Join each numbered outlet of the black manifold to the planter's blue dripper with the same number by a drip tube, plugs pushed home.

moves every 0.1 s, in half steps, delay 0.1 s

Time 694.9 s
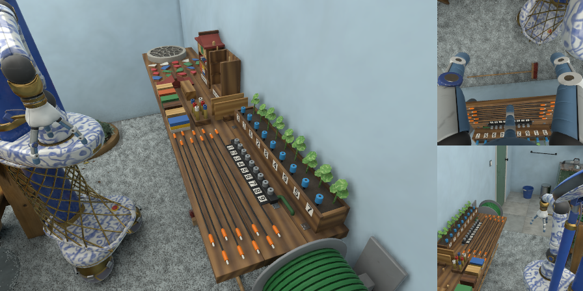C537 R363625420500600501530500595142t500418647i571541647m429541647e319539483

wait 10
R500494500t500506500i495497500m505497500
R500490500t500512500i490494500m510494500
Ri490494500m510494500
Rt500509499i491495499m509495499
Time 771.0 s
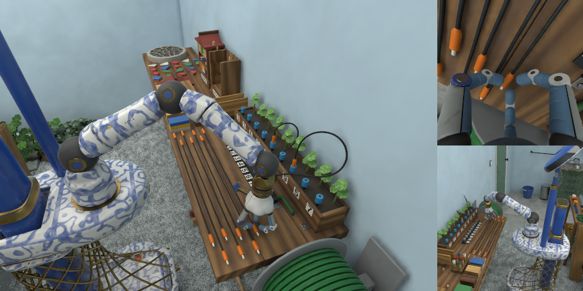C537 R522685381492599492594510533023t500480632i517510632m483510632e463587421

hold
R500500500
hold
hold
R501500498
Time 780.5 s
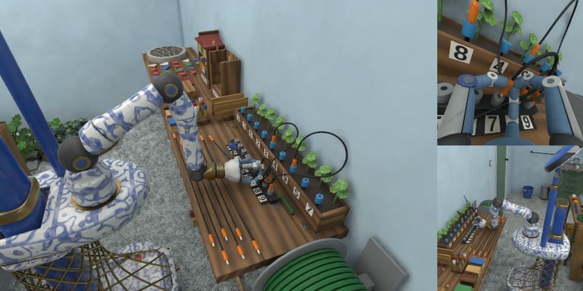C537 R535670433600504507507500400006t500489631i509509632m498510631e456589442

R502510501
R502512501
hold
hold
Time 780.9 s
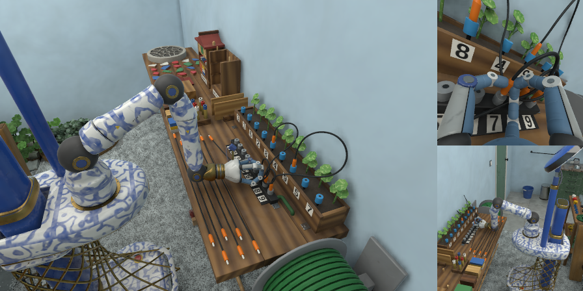C537 R534671433600504507507500400006t500489631i509509632m498510631e456590442

hold
R502510501
R502514501
R500518500
R500520500
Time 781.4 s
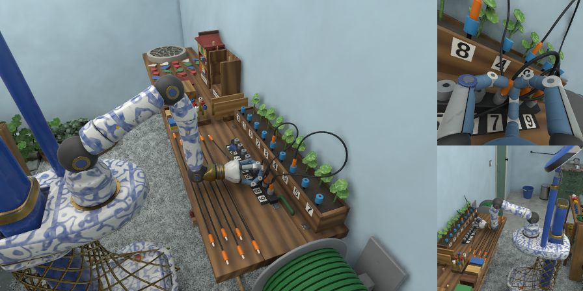C537 R534671433600503507507500400006t500489631i509509632m498510631e457591442

R502524501
R503526499
R503524499
R503528499
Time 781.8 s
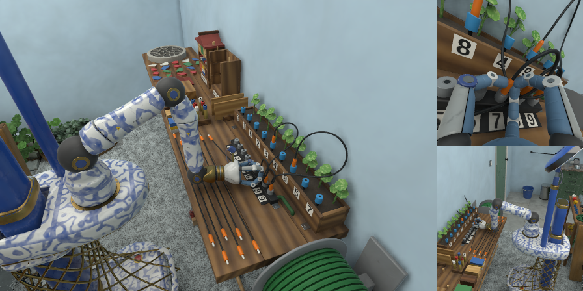C537 R534673433600503507507500400007t500488631i510508632m499510631e457593443

hold
hold
hold
R503512499
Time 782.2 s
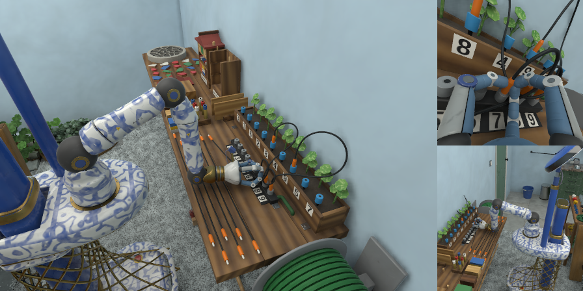C537 R534673433600502507507501400007t500488631i510508632m499509631e458593443

R503498499
R503496499
hold
hold
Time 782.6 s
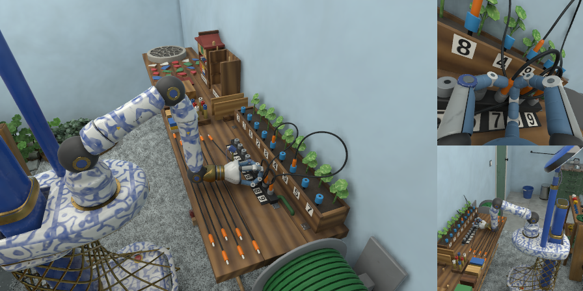C537 R534673433600504507507501400006t500488631i509508632m498510631e457592442

R503500499t500522482i474482471m520483472
Rt500511491i486489485m509491486
Rt500497499i502498497m493500498
Rt500492501i508502500m487504501
Rt500491502i510502501m485504502
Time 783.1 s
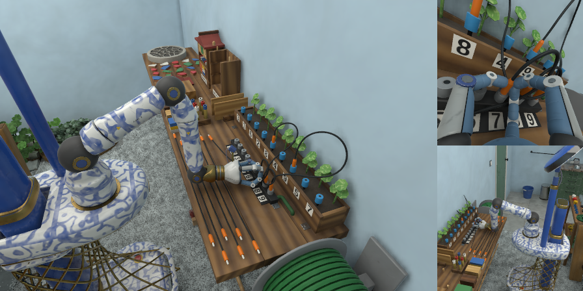C537 R534673433600504507507500400009t500486631i510508631m496510630e457592442

R502502501t500493502i510502503m485504504
Rt500497501i504501502m484499504
R500504500t500501500i500500501m484498504
R487502498m483498505
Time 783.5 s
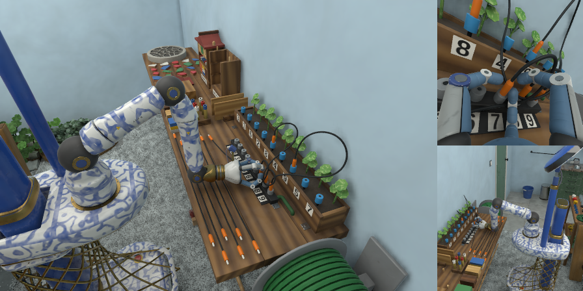C537 R535672433600503507507500400023t500478633i519510633m488511630e457592442

R471500500
R451498501m484499505
R435492506501502503500e480482519
R419480521504516515500m503500500
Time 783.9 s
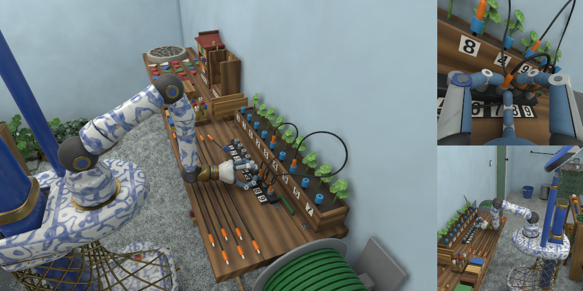C537 R527672433600504507507500400029t500480633i518510633m473509635e456590443

R410472539508530530500m509501498
R414466559514534540500m510501498
R424464575520534545500m507500498
R439464586529530547500
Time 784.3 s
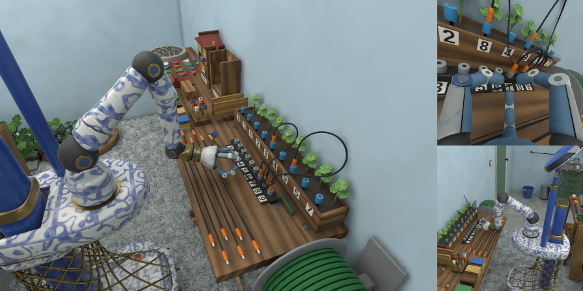C537 R510666442596526489487506401025t500480633i518510633m480511633e442573445

R449466589534526545500
R458470588539524543500
R463476586543522540500
R466480586542524538500
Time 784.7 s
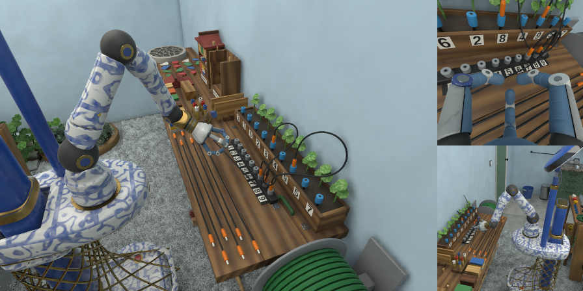C537 R499661459580557482464522409024t500480633i518510633m482510633e426556439

R467484582543526536500
R469488583541526535500
R470490585539528539500
R471494588534528541500
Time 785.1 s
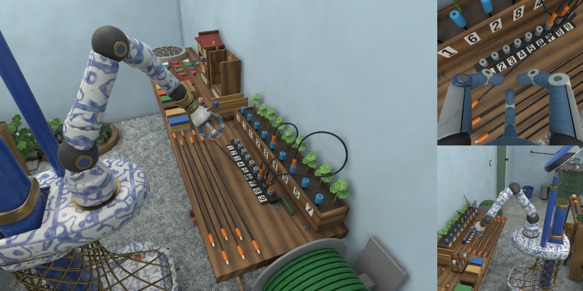C537 R492659476560579489441534427024t500480633i518510633m482510633e423552434

R472498591529528545500
R472506591525526550500
R473518589521522552500
R476536577516516554500e585574512
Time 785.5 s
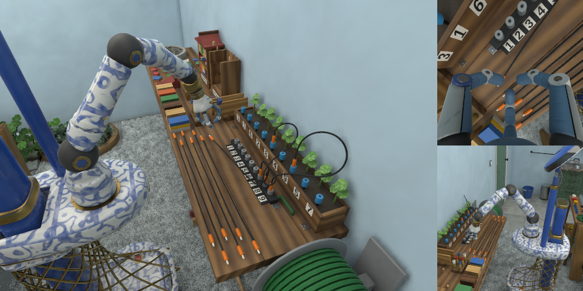C537 R484659496529596497418523447024t500480633i518510633m482510633e431557435

R480552561513510551500e595590506
R490562535508506535500e581584497
R497562516505504518500e558566495
R497552505e532542498
